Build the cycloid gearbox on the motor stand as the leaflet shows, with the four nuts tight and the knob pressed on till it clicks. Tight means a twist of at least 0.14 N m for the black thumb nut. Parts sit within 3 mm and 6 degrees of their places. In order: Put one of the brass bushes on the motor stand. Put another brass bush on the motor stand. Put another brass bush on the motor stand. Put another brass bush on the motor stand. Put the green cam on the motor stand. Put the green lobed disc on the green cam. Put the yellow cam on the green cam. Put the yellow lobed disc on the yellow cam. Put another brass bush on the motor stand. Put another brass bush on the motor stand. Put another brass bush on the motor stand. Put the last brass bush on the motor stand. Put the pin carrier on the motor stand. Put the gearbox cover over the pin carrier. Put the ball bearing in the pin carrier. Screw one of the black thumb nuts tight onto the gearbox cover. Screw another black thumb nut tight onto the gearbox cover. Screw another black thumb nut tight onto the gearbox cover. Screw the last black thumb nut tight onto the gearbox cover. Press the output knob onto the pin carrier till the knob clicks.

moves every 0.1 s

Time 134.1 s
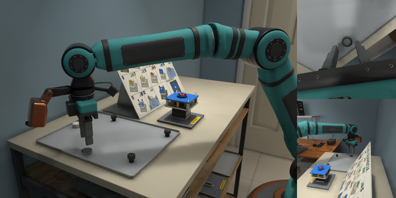C519 R452590417501600501549500413043

hold
hold
hold
hold
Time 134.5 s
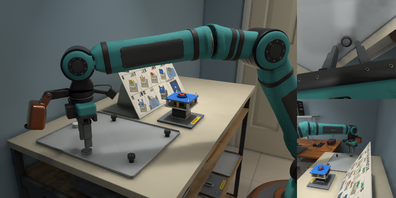C519 R452591416501600501549500413043

R501508501
R501517501
R501520501
R501517500
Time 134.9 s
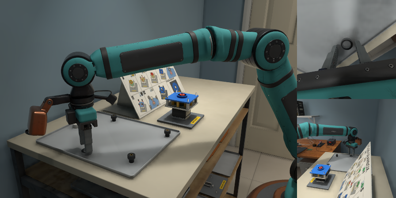C519 R452596417501600501549500413043

R501510500
hold
hold
R502499500500500501460
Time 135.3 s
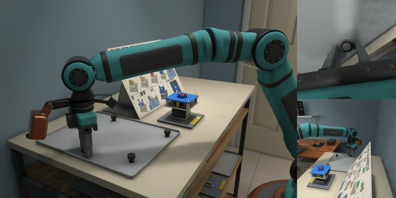C519 R452598417501600501549500413043

R502498500500500501460
R502498500500500500469
hold
hold
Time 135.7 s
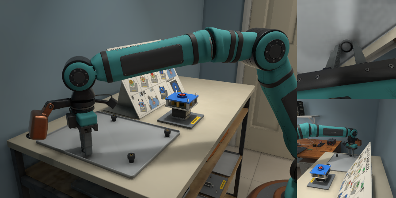C519 R452598417500600501549500413030

hold
hold
R501488500
R503477502
R512465510
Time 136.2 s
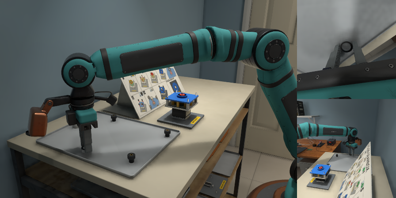C519 R452595417501600501549500413030

R524459520
R537461530500501501500
R546466537
R551472542500502500500
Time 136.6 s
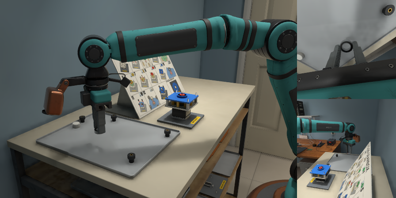C519 R463583426500600500548501412030

R553475544
R554476545500502500500
R554476545
R554477545500502500500
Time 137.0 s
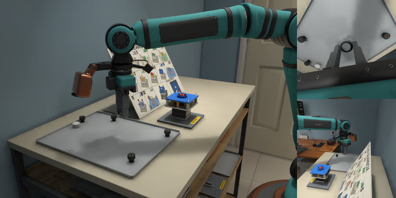C519 R479576440500600500547500412030

R554477545
R554478545
R554478545501501499500
R555479545
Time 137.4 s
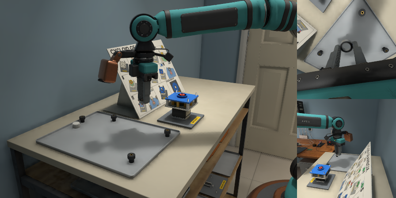C519 R496570454500600500546500411030

R555481545501502500500
R555484546500502500500
R556488546
R556493546500502500500
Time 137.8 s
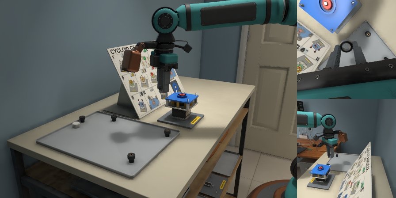C519 R512566468500600500544500410030

R555498545
R548503539
R539508532
R525509521
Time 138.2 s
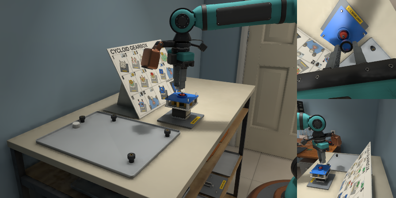C519 R527567480500600500543500410030

R515508512
R507505505
R504502502
hold
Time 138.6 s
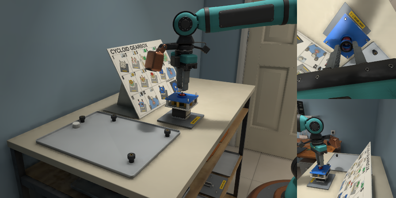C519 R529569482500600500543500410030

hold
hold
R502506500
R502513500
R502515500
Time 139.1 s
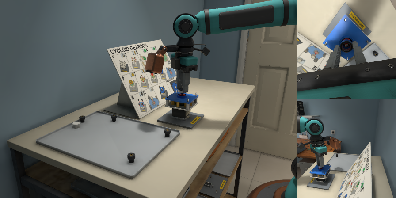C519 R529571482500600500543500410030

R501512500
R501507500
hold
hold
